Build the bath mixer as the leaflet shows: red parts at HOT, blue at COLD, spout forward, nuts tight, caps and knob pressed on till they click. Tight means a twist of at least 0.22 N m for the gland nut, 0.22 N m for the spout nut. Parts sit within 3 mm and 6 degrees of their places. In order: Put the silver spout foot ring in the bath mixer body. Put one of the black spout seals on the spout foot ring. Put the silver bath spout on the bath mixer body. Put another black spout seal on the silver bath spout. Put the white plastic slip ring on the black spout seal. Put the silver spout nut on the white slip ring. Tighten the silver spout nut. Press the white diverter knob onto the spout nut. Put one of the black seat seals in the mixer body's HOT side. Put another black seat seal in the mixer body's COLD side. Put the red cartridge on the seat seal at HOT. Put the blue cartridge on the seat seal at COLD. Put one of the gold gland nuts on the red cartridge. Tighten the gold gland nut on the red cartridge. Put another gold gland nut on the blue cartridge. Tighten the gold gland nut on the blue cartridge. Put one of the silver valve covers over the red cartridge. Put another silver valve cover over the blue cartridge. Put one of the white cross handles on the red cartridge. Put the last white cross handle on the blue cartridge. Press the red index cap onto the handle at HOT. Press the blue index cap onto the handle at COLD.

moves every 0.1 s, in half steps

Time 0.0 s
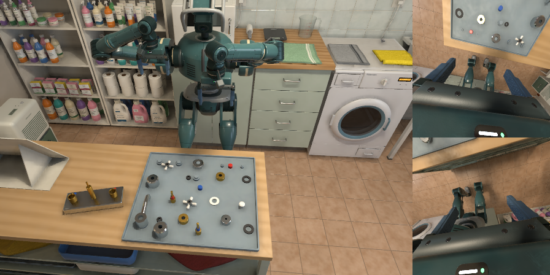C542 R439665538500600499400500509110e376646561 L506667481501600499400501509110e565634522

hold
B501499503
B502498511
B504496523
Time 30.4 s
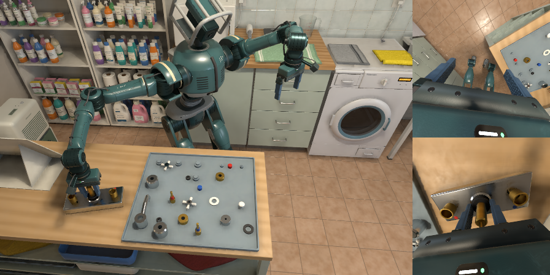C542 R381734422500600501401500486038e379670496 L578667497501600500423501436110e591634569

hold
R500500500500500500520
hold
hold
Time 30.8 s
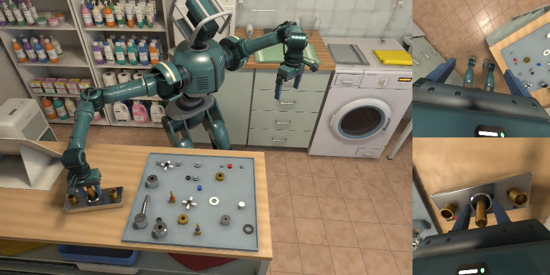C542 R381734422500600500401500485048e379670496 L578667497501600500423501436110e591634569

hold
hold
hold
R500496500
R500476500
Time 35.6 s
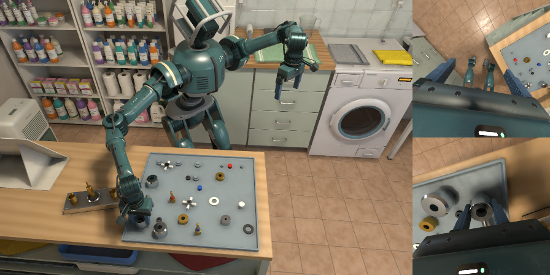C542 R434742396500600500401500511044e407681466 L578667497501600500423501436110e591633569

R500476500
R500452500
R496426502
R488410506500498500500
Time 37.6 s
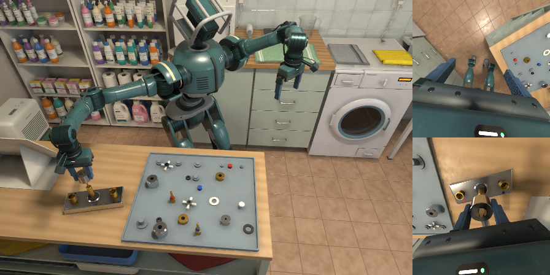C542 R381708422500600500401500486044e379669495 L578667497501600500423501436110e591634569

R500500500
R500500500
hold
R500500500
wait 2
R500514500
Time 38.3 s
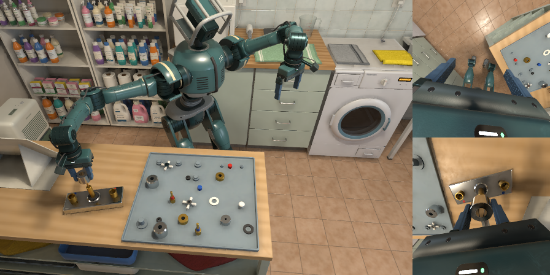C542 R381709422500600500401500486044e379669496 L578667497501600500423501436110e591634569

R500530500
R499540502
R500542503500498500500
R500532503
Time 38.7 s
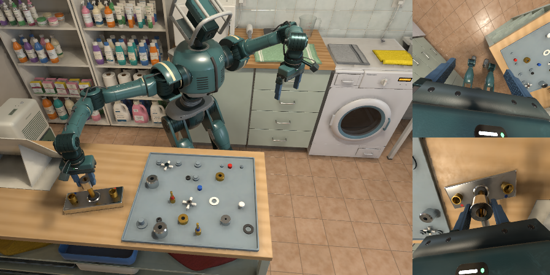C542 R381718422500600500401500485044e378669497 L578667497501600500423501436110e591634569

R499520502
R500518500
R500524500
R500534500
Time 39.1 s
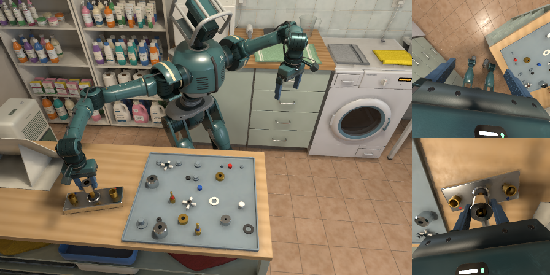C542 R381723422500600500401500485044e378669497 L578667497501600500423501436110e591634569

R500544500
R500546500
R500542500
R500530500
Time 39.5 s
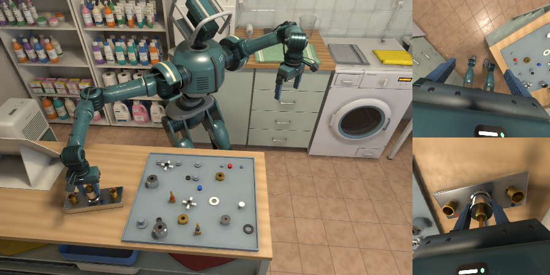C542 R381732422500600500401500485044e378670497 L578667497501600500423501436110e591634569

R500516500
R500506500
hold
hold
R500500500
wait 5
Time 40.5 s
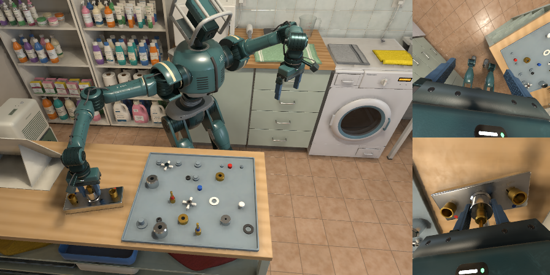C542 R381733422500600500401500485044e378670497 L578667497501600500423501436110e591634569

hold
hold
R500500500500500500515
R500500500500500500510
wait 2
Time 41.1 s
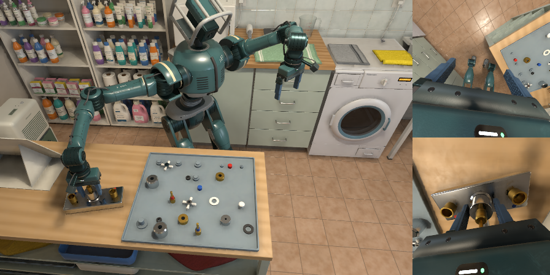C542 R381733422500600500401500485054e378670497 L578667497501600500423501436110e591634569

R500496500
R500476500
R500452500
R499424502
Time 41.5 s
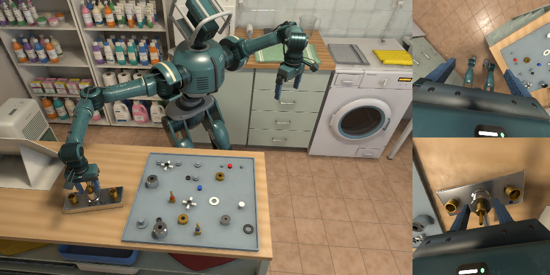C542 R381726422500600500401500485054e378669497 L578667497501600500423501436110e591634569

R500404500
R510400497500498500500
R522414494501494498500
R543456488503482500500
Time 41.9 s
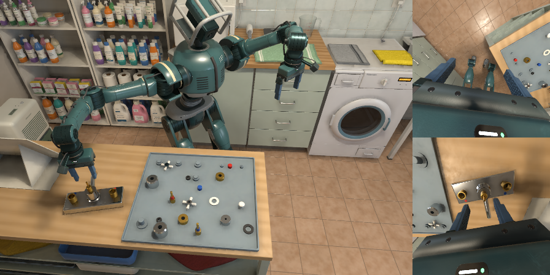C542 R384706422501600500402501482054e379668495 L578667497501600500423501436110e591634569

R566496481502472501500
R585516476500472500500
R598520473500474500500
R603522472500476500500
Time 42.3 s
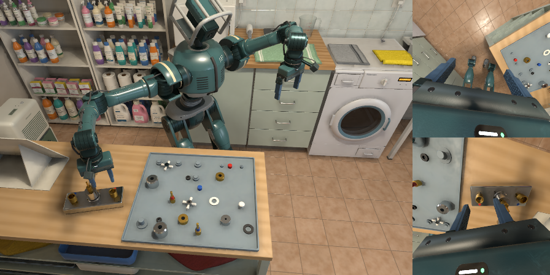C542 R404709416500600500408500462054e383669488 L578666497501600500423501436110e591634569

R603520472500474500500
R602520473500472500500
R601520472498472499500
R602520471500470497500
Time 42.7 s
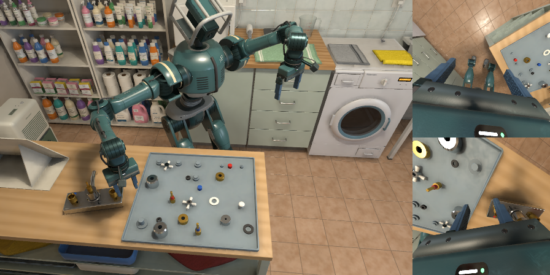C542 R426714410500600500418500443054e392672478 L578666497501600500423501436110e591634569

R602520471501470498500
R601520472500470500500
R602520473500470500500e563508453
R603520472498470499500
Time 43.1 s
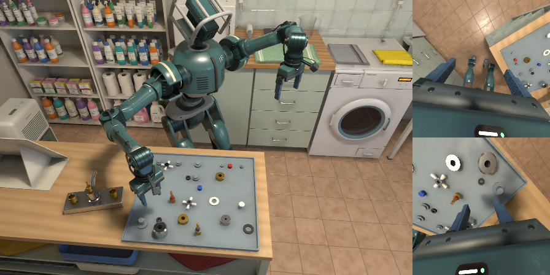C542 R449718404500600501433500426054e405676467 L578666497501600500423501436110e591634569

R602518471498470499500
R601520472500470500500
R601520472500470500500
R601520472498472499500
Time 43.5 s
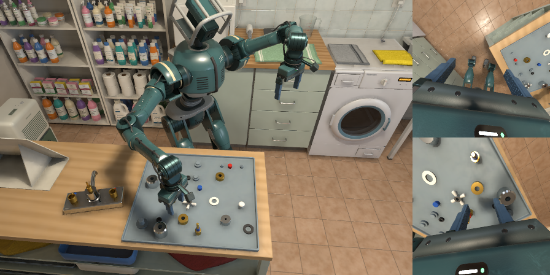C542 R471723398500600501451501413054e424678458 L578667497501600500423501436110e591634569

R594518474498474499500
R574514480498478499500
R551510487497484500500
R525504491
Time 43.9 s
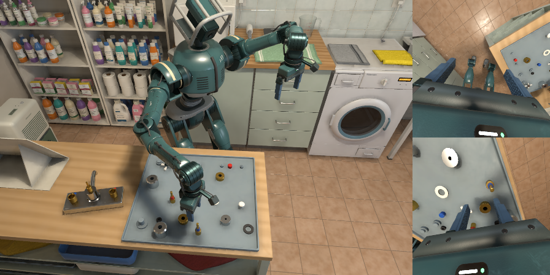C542 R486725395500600500465500406054e440679455 L578667497501600500423501436110e591634569

R505500497500498500500
hold
R500500500
B501501500
